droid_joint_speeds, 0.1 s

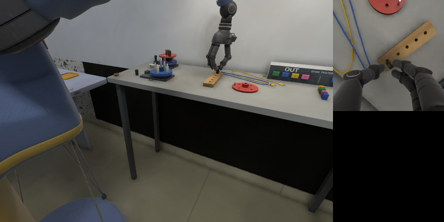R joints 116 20 -130 78 -69 35 -11, 890 -176 906, -11 1 -99, -90 42 11, 17, tips 0 -20 176, 15 20 178, -15 19 178. Torso joints 573. Base. Camera 34 -637 1152, 62 62 -48, 70 -71 -2

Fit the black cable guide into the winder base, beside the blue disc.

[0.00, 0.00, 0.00, 0.00, 0.00, 0.00, 0.00, 0.89, 0.000, 0.022, 0.000, 0.000, -0.026, 0.000, 0.000, -0.013, 0.007, 0.000, 0.000, 0.000, 0.00]
